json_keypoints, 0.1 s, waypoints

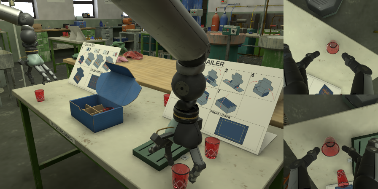R 392 -538 839, 1 3 -100, 14 99 3, 60, tips 0 -39 145, 23 99 132, 0 38 146, -23 99 132. L 374 390 890, 1 -10 -100, -41 91 -9, 60, tips 0 40 145, 23 -103 129, 0 -38 146, -23 -103 129. Base. Camera -22 -822 1220, 65 68 -33, 72 -69 -1
{"right": {"points": [390.5, -542.4, 959.1, 386.5, -577.8, 837.8, 397.9, -499.1, 840.6], "thumb": [0.0, -39.4, 144.8], "index": [23.0, 99.3, 132.1], "middle": [0.0, 37.9, 146.3], "ring": [-23.0, 99.4, 132.0]}, "left": {"points": [373.6, 401.8, 1009.0, 358.1, 426.6, 886.0, 390.5, 353.9, 893.2], "thumb": [0.0, 39.8, 144.8], "index": [23.0, -103.0, 128.7], "middle": [0.0, -37.9, 146.4], "ring": [-23.0, -103.0, 128.7]}, "base": [0.0, 0.0, 0.000]}

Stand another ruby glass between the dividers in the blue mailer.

{"right": {"points": [390.0, -541.4, 959.2, 386.2, -575.2, 837.9, 397.1, -499.6, 840.6], "thumb": [0.0, -36.4, 144.8], "index": [23.0, 102.7, 128.8], "middle": [0.0, 34.9, 146.3], "ring": [-23.0, 102.4, 129.0]}, "left": {"points": [373.5, 401.2, 1009.2, 358.0, 426.7, 886.2, 390.2, 353.4, 893.2], "thumb": [0.0, 39.6, 144.8], "index": [23.0, -103.2, 129.1], "middle": [0.0, -38.4, 146.6], "ring": [-23.0, -102.3, 129.0]}, "base": [0.3, 0.0, 0.000]}
